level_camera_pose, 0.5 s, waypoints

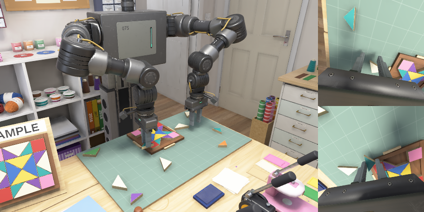R -51 538 815, 1 100 -1, -47 1 88, 26. L 170 546 1003, 0 100 0, -75 0 -66, 37. Base. Camera 604, 0 42 91, 100 0 0
R487634454501600499453501588026 L543637501500600500425500434037 B500500500

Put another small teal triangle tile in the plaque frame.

R481637481500600500509500600020 L571639498500600499427500432037
